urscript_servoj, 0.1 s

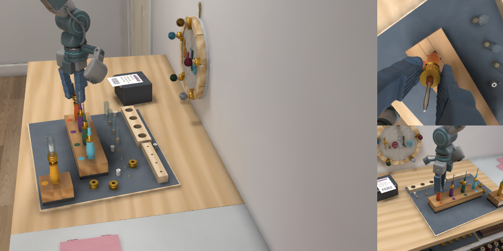R joints -40 39 105 0 35 164, 449 345 133, 0 0 -100, 82 -57 0, 24. Torso joints 249. Base. Camera 625 -1000 822, 11 86 -51, 99 -10 4
servoj([-0.6901, 0.6855, 1.8305, -0.0011, 0.6193, 2.8666])
rq_move(188)
set_torso([0.249])
set_base([0.000, 0.000, 0.0000])

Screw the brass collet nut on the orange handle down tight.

servoj([-0.6894, 0.6870, 1.8288, -0.0003, 0.6213, 2.8734])
rq_move(255)
